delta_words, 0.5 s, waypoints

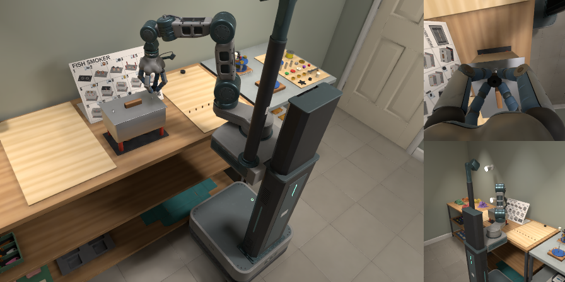R -193 815 1203, 0 100 0, -27 0 -96, 26, tips 0 -21 157, 21 0 157, 0 24 157, -24 0 157. Base. Camera 1063, 6 68 73, 100 -9 0

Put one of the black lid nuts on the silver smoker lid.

R left 4 up 2 near 9 ccw 37 close 15t500514493i479502489m498477488r523502487 B500500500
